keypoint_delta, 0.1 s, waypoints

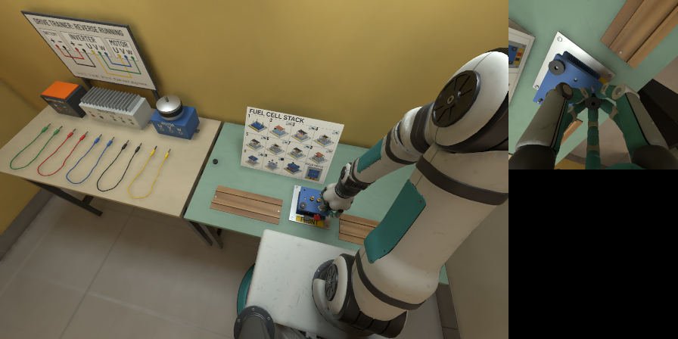R 299 782 294, 0 100 0, -53 0 -85, 21, tips 0 -18 146, 18 -6 146, 11 15 146, -11 15 146, -18 -6 146. Base. Camera 909, 0 86 51, 100 0 0

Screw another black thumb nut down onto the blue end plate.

R498502499491500487509500512t500506497i489503494m492492494r508492494l513504493 B500500500
